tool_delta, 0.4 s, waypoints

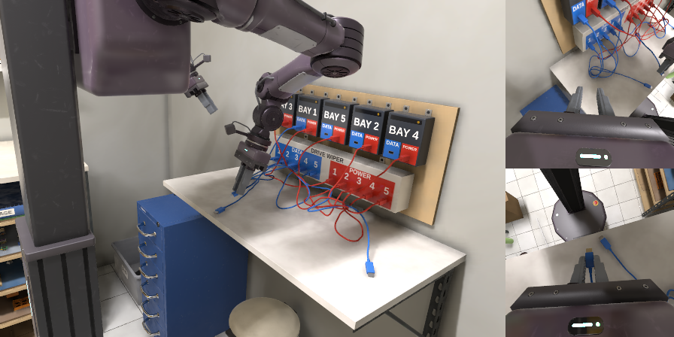R -19 371 939, -32 93 -15, -43 0 90, 15. L -128 214 1267, 61 79 -9, -14 0 -99, 26. Base. Camera 453, 2 31 95, 100 -5 0

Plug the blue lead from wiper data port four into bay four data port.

R497460457480509549485 L500500500 B500500500
